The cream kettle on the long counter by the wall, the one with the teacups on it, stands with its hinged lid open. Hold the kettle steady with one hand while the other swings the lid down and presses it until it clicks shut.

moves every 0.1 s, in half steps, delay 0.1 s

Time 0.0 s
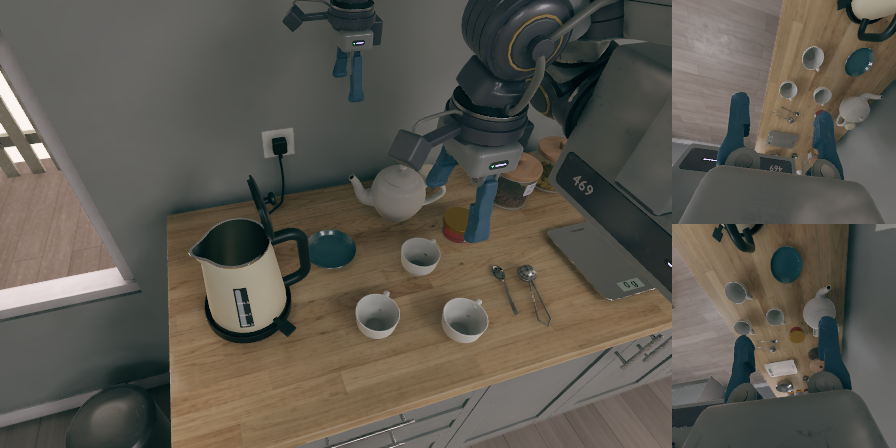C546 R507583407500600500471500596072e556512374 L534576329500600500471500596072e580515291

hold
B500497494
B500490479
B500482462
B499478453
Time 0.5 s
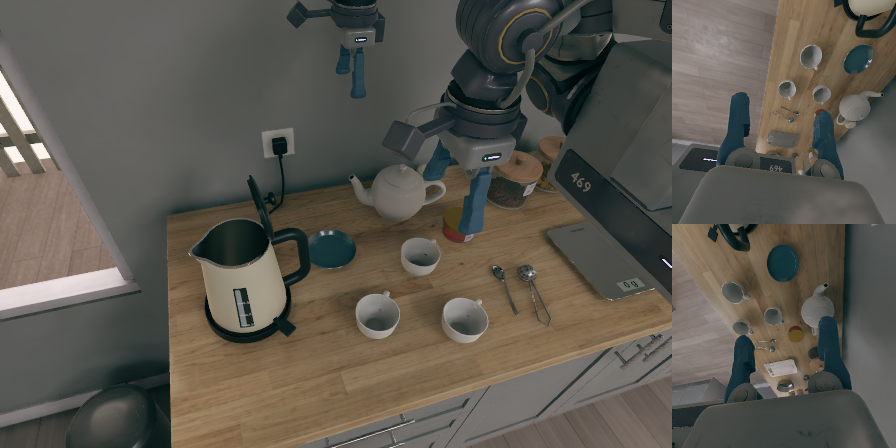C546 R509583413500600500474500597072e556512376 L533576334500600500474500597072e579515293

B499480457
B500488473
hold
hold
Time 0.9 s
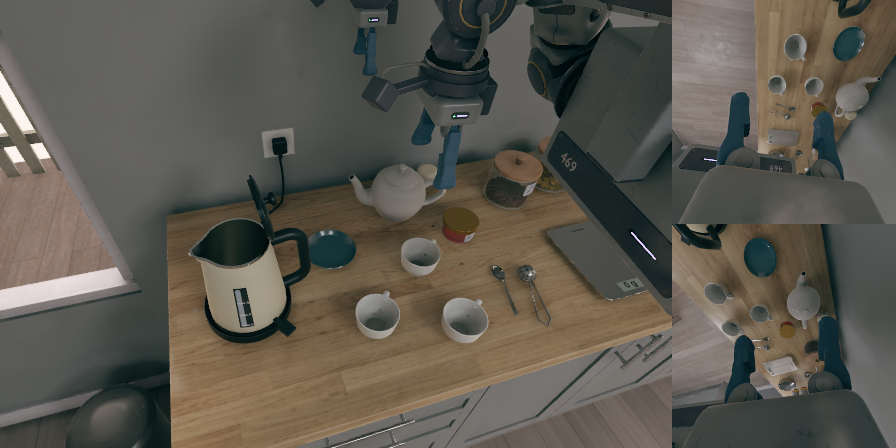C546 R515582430500600500484500599072e559512390 L531576350500600500484500599072e572515304

hold
hold
hold
hold
Re511492509
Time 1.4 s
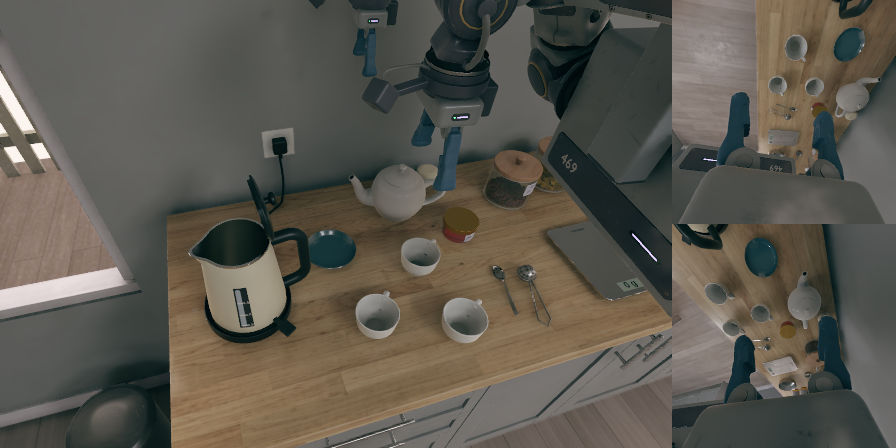C546 R515583429500600500484500599072e559512390 L531576348500600500484500599072e572515304

Re523484518
Re532478524
R498502494e530482522 L498508502500502502500
R491510481500498502500 L491530509501504508500
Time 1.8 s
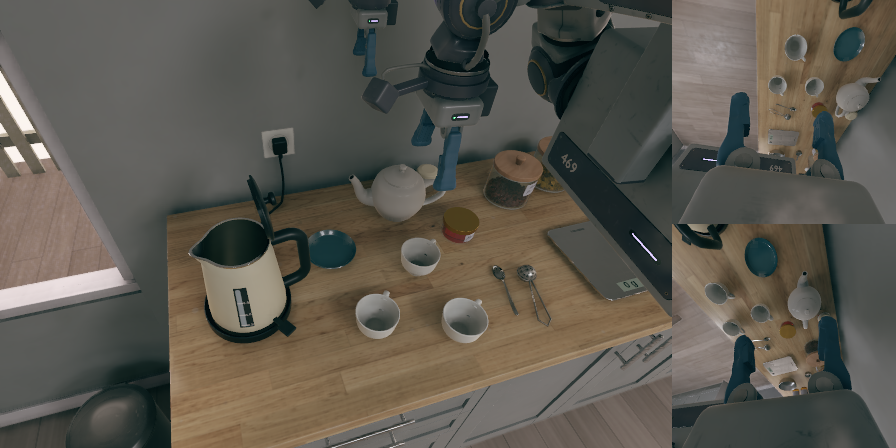C546 R515583429500600500484500599072e561510392 L531576349500600500484500599072e571515304

R485518463500498506500 L483560517503510514500
R476528446497496508500 L472588524504514522500
R471536432497496510500 L466610530506518527500
R466542421497494512500 L461622535508520533500
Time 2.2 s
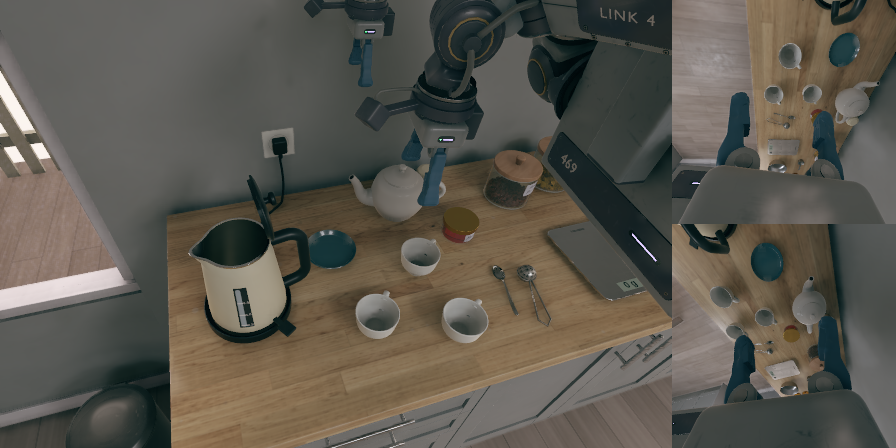C546 R513586423497600499483500598072e564509392 L528586351492600501490498599072e568517303

R462544415497494514500e492508475 L459626539508522535500
R460546413495492514500 L457628541509524537500
R458548413495492516500 L453626543509526539500
R456550413495492516500 L451624545509528541500
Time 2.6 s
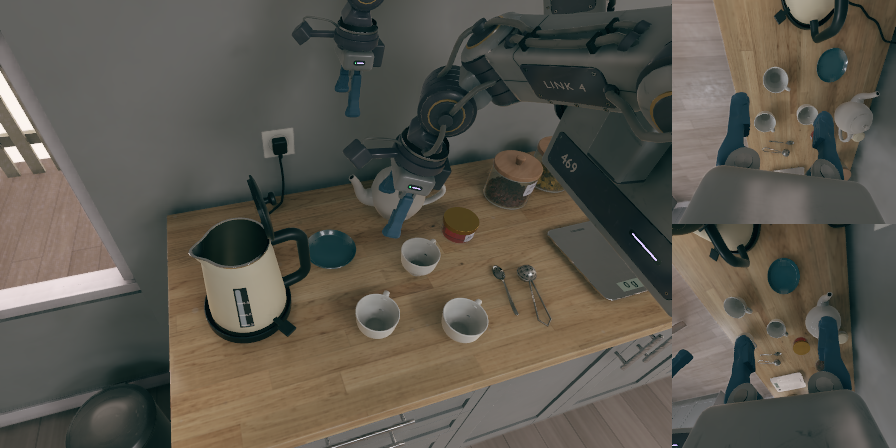C546 R507593410491600497479501598072e562510388 L521606357474596507503493600072e560525306

R454550414495492518500 L451618545509528543500e456586533
R452550416495492518500e479518486 L451610545511528543500e451602519
R450550416495490520500e478514500 L449602542511528543500e449614506
R448552418492490522500e473514512 L449594540511528543500e456616501
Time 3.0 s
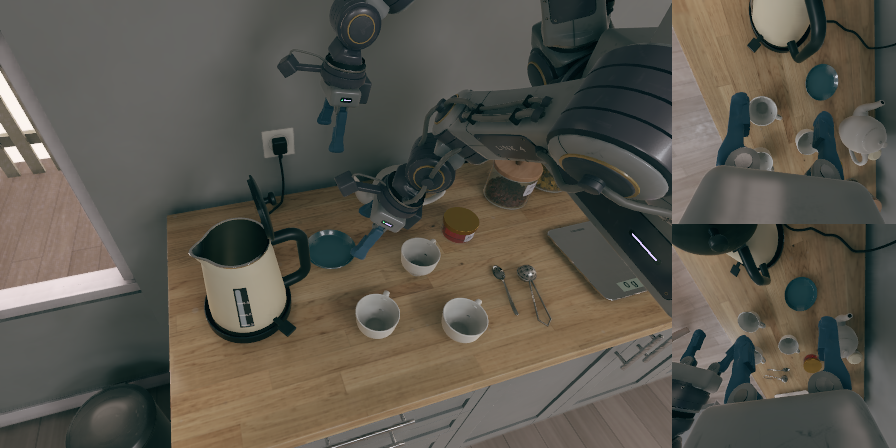C546 R499601396482598494474501597072e559514383 L513626364455588517520491598072e553538312

R445552424492488524500e467518514 L449588538509526543500e466614498
R445550434492488526500e464524505 L449580538509526543500e474612494
R448544446494488526500 L449572538509526543500e482606495
R455536463494490524500 L449562534509526541500e488594493
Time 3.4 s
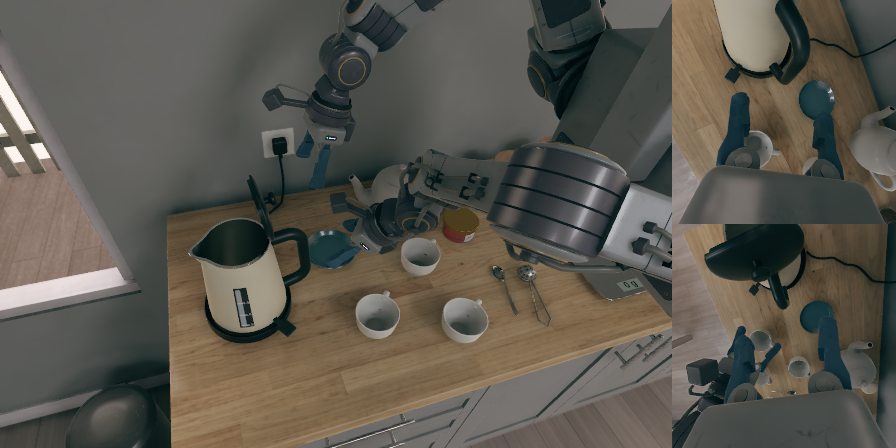C546 R491610384471595489468501595072e554517385 L504640371440575529536493593072e547557312

R466526475495492518500e476518504 L454552531507524539500e496582496
R479516486e483510509 L460538525506522532500e500568496
Re491502509 L470526520504516526500e502552496
R496502500 L483514511503510516500
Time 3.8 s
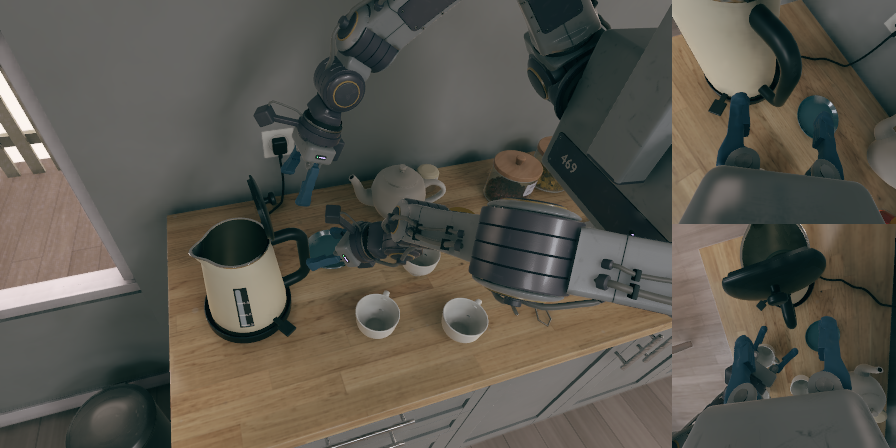C546 R486614379463592485464501593072e549520385 L497648376431560540548498587072e546571311

hold
hold
L498500500
hold
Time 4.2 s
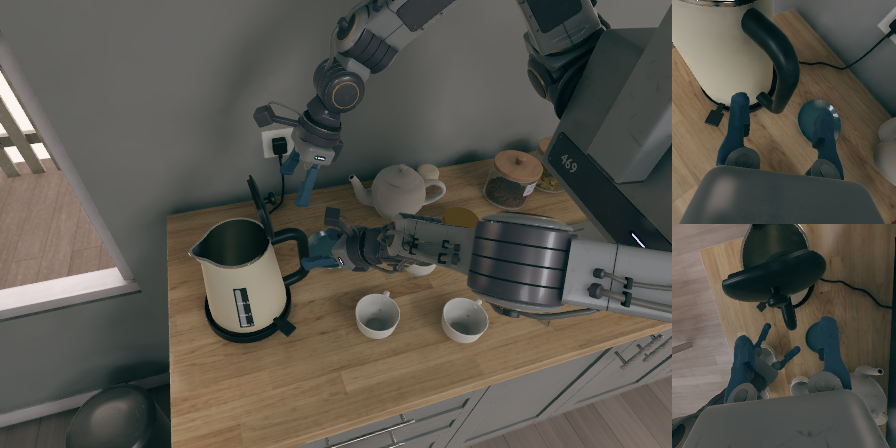C546 R485614379463591485464500593072e549520385 L495649377429556542551500586072e546575311

R500500500500500500460 L498502502500500500460
R484510495500500500460 L481514513500500500460e506530504
R465522487500500500460 L460528525500500500460e517560517
R453530485 L448536532502500500460e526584522
R453528485500500502460 L450532532502500500460e534592523
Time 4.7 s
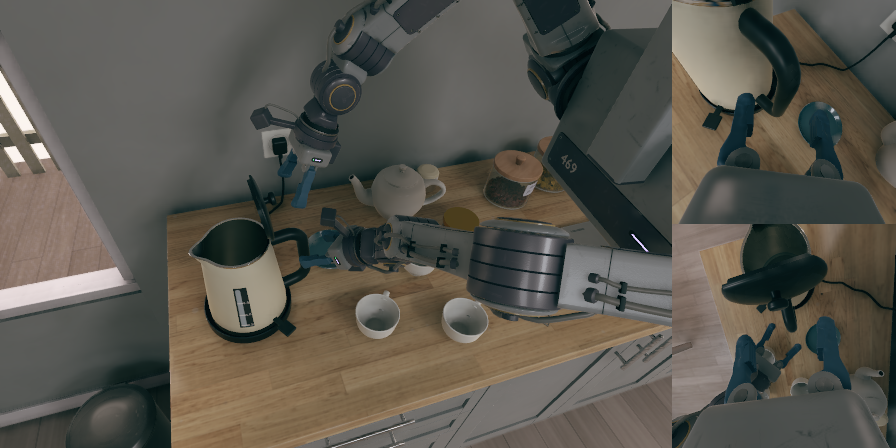C546 R483616379463592485464501593065e547522385 L493651379429556542551500586058e547579312

R467520488500500502460 L465526520500500500461e531576514
R480512493 L479518511e524552508
hold
R496502500 L496506502
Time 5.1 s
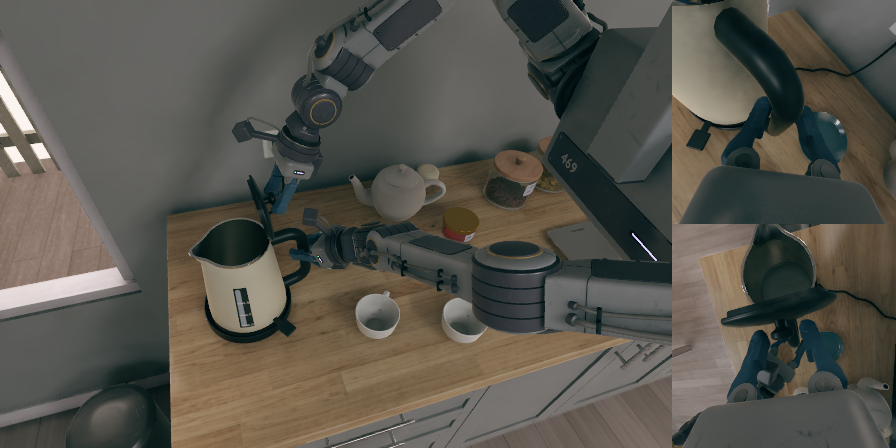C546 R477619376462591485464500593030e542527385 L486655383429556542551500586022e552591315

L498504500
R498500500
R488500495502500500492
R473498490502500498500
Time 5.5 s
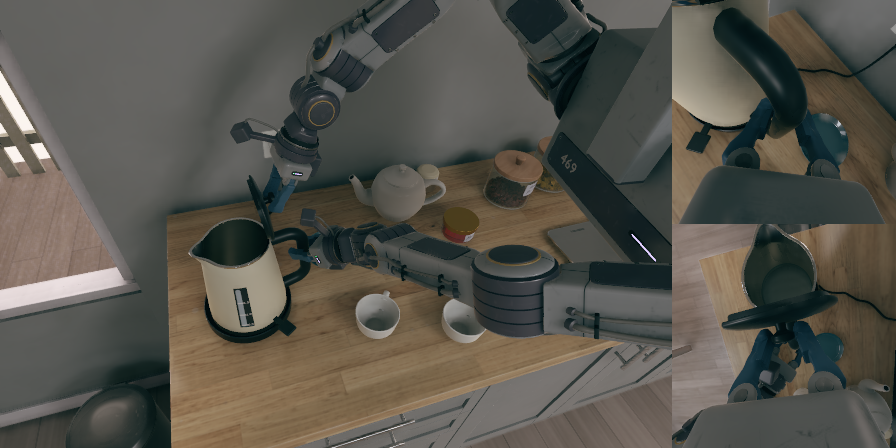C546 R477619376462591485464500593022e542527385 L485656383429556542551500586019e552593315

R453500483502500496500
R437506477
R432518475500500496500
R430532475500500496500
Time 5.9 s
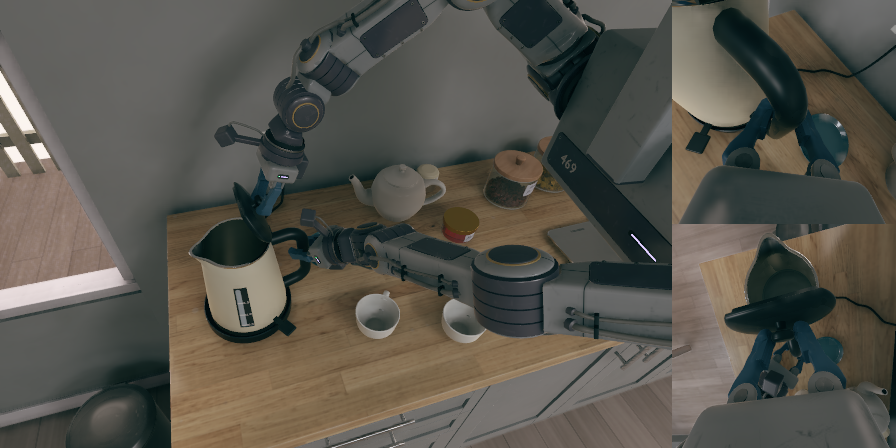C546 R471620374464592486464500593022e539531385 L485656383429556542551500586018e552593315

R437542477502500496500
R449550482
R465546487502500498500
R476540492
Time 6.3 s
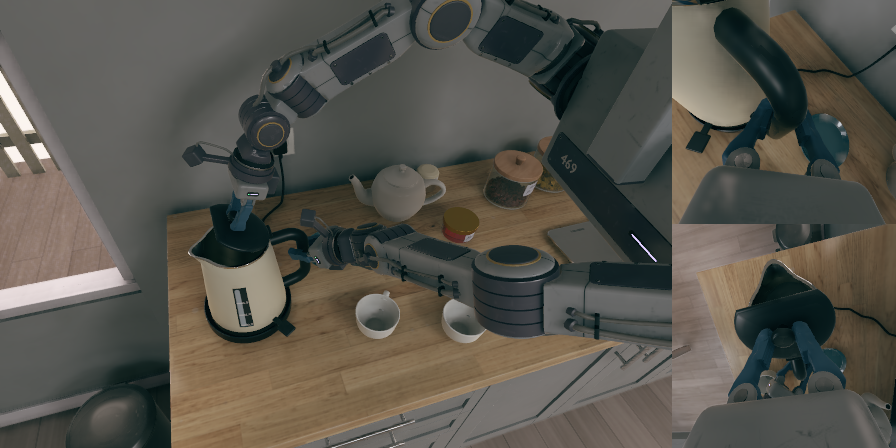C546 R461626370467594487464500593019e532544385 L485656383429556542551500586018e552593315

R488528495
R494516498500500500507
hold
hold
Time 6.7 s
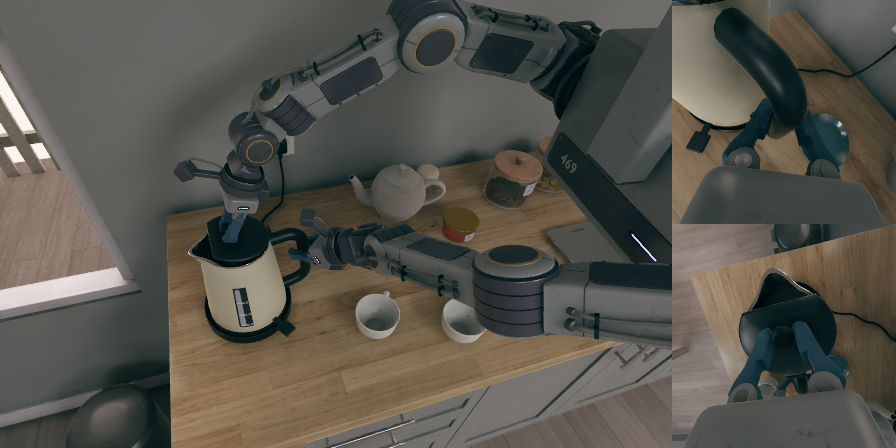C546 R458631369468594488464499593019e530550385 L485656383429556542551500586018e552593315

hold
hold
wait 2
R500502500498500500517
hold
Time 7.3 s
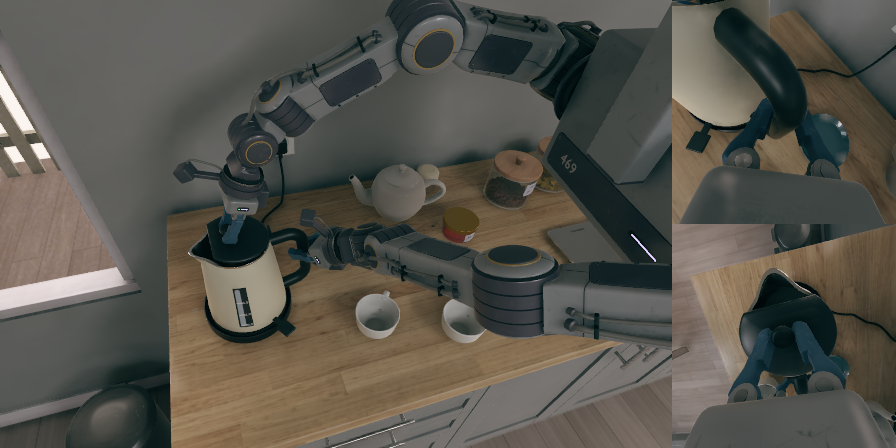C546 R457632369468594488464500593019e530551386 L485656383429556542551500586018e552593315

hold
hold
hold
hold
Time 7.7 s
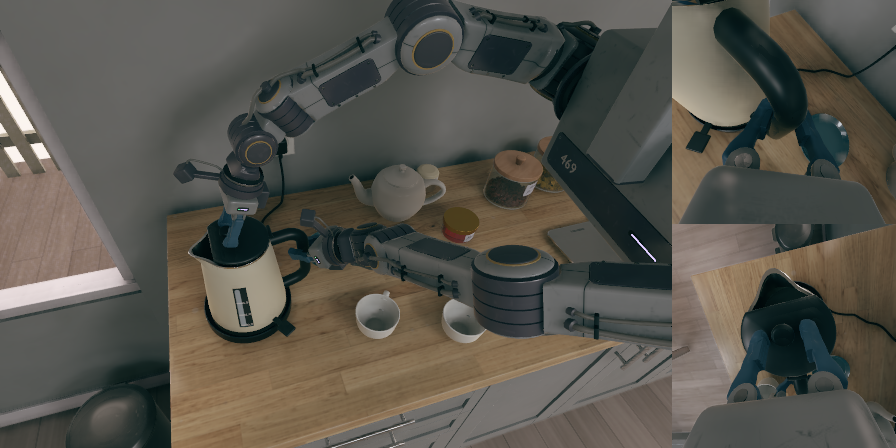C546 R457632369468594487464500593036e530551386 L485656383429556542551500586018e552593315

R494500498
R477498490
R469502488
R475512490
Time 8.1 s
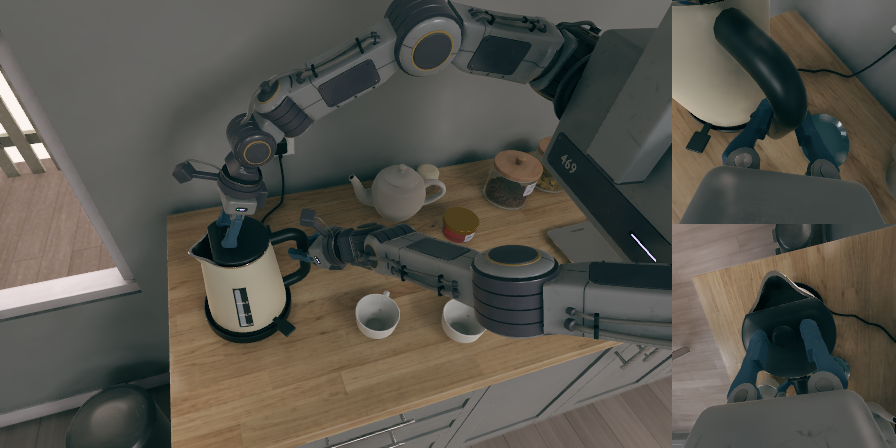C546 R456632368468594487464500593036e529552386 L485656383429556542551500586018e552593315

R490524495
R500530498
R506530500
R508534501
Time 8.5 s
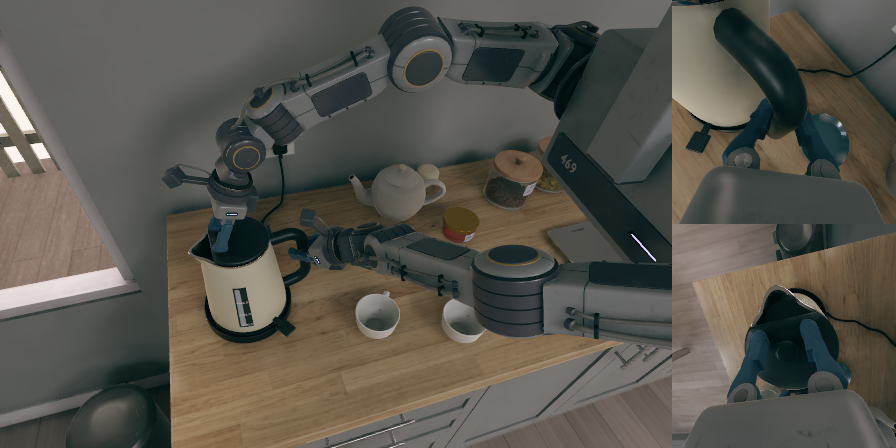C546 R453633367468594487464501593036e528558387 L485656383429556542551500586018e552593315

R510536501
R512536501502500498500
hold
hold
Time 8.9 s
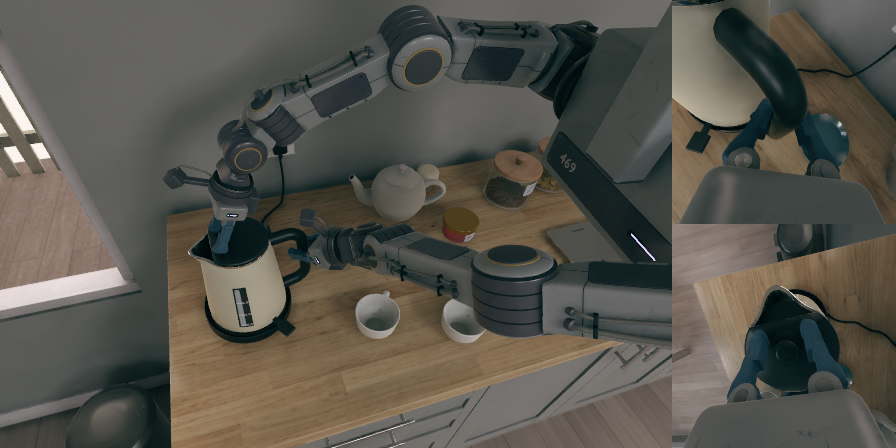C546 R453634367467593487464501593036e528557387 L485656383429556542551500586018e552593315

hold
R506520500502500496536 L504502500500500500540
R502502500 L504502498500500500540
R502486500 L504502498500500500540
R504468500 L504500498500500500540
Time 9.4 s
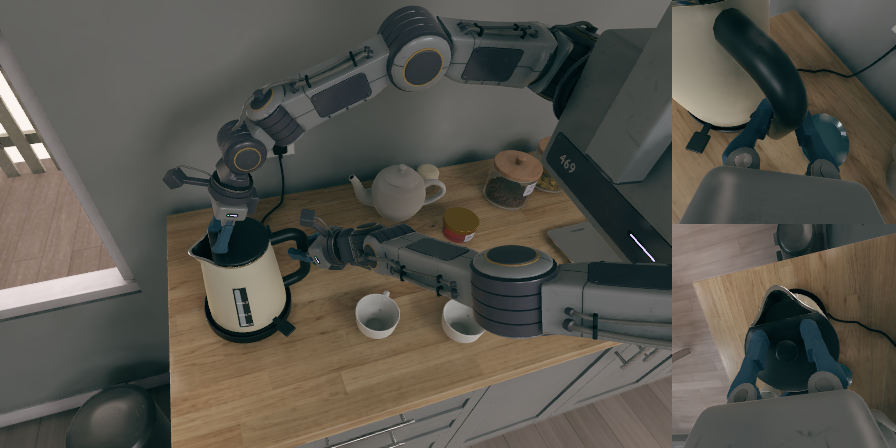C546 R453634367468594487464501593036e528558387 L485656383429556542551500586018e552593315

R506446502 L513488493500500500540
R510430505 L525476484500500500534
R522424508502500496500 L546464471
R533420512505500490500 L559450462
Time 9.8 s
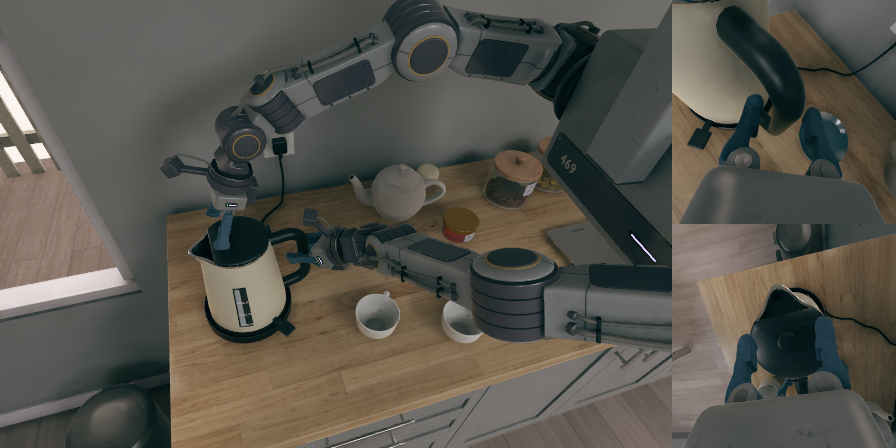C546 R454627368468594487464500593070e529552387 L487655382429556542551500586050e551591312

R547420517505500484500 L571440455
R559426522507500482500 L578432451e476456412
R566436525507500482500 L580428452
R570446525507500482500 L578428453
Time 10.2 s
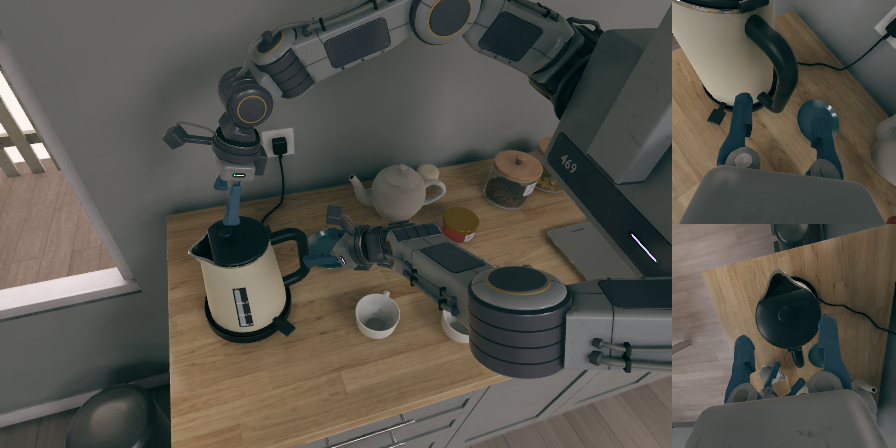C546 R460614370474596490464500593072e534540387 L498646375429556542551500586066e545583299

R566458525505500484500 L569434459
R559470522503500486500 L557444466
R541482515 L538462477
hold
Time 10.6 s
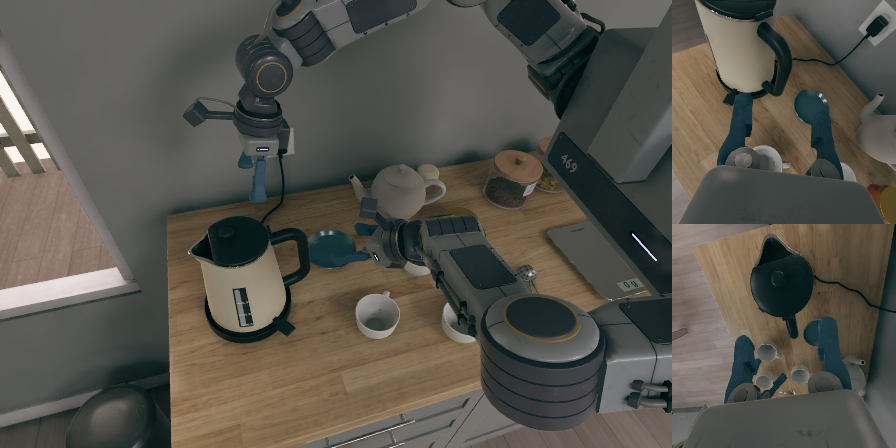C546 R471606374482598493464500593072e540529387 L510635368429556542551500586066e544578288

R508498505
R502500502
hold
hold
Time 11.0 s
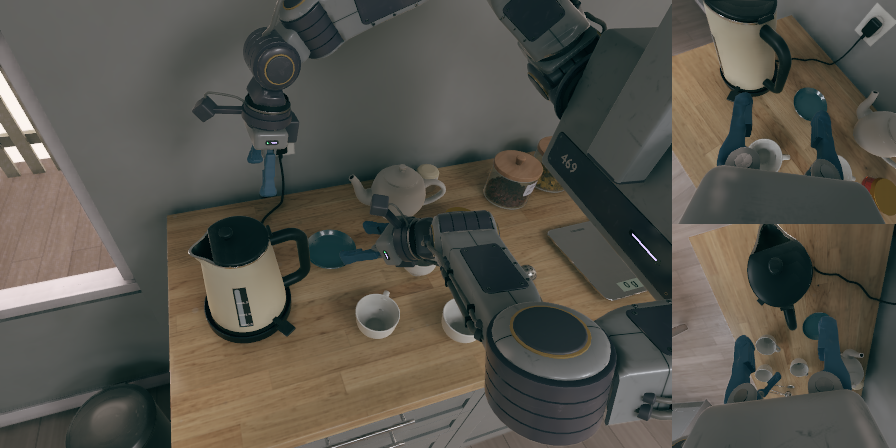C546 R474605375484598493464500593072e541527388 L512632367429556542551500586066e544578286

hold
hold
hold
hold
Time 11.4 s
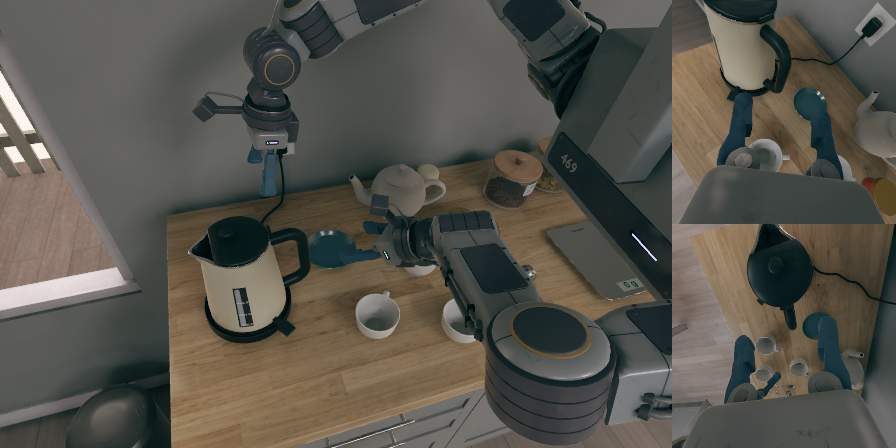C546 R474605375484598493464501593072e541527388 L512632367429556542551500586066e544578286

hold
hold
hold
hold
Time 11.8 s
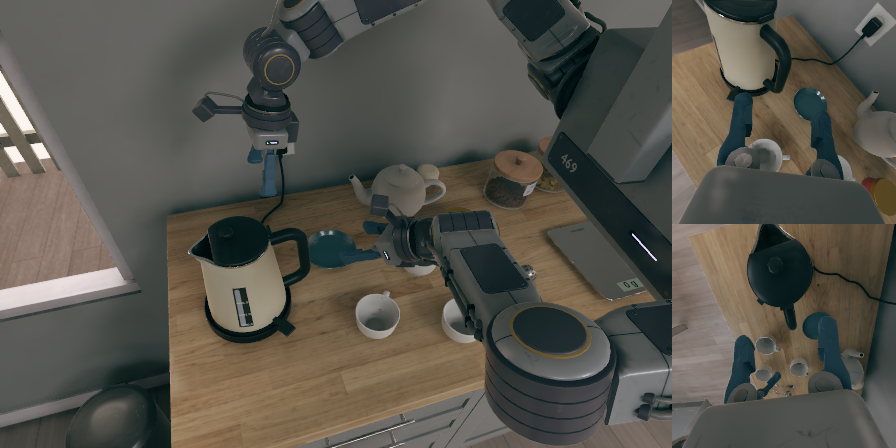C546 R474605375484598493464501593072e541527388 L512632367429556542551500586066e544578286

done
